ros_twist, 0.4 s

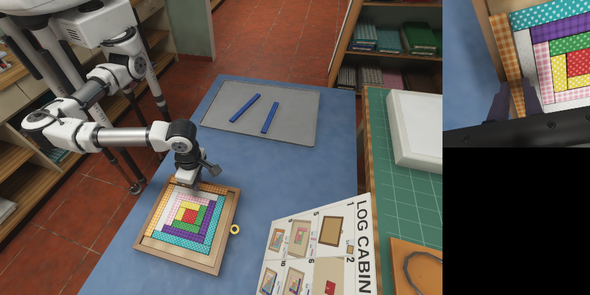R 660 -200 42, 0 -1 -100, 27 -96 0, 20. Base. Camera 958 -429 638, -40 50 -77, 84 54 -9

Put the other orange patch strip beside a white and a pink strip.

twist: {linear: {x: 0.001, y: -0.002, z: -0.008}, angular: {x: 0.00, y: 0.00, z: 0.00}}
gripper: {position: 0.035}
cmd_vel: {linear: {x: 0.000, y: 0.000}, angular: {z: 0.000}}
